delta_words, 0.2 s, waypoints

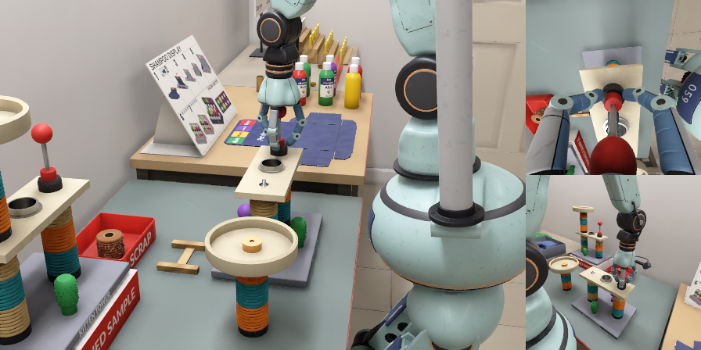R 34 476 1273, 0 100 0, 69 0 -72, 32, tips 0 -24 146, 21 12 147, -21 12 147. Base. Camera 706, 0 40 92, 100 0 0

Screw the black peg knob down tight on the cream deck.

R right 0 tipaway 0 close 23t500506500i493496499m506496499 B500500500
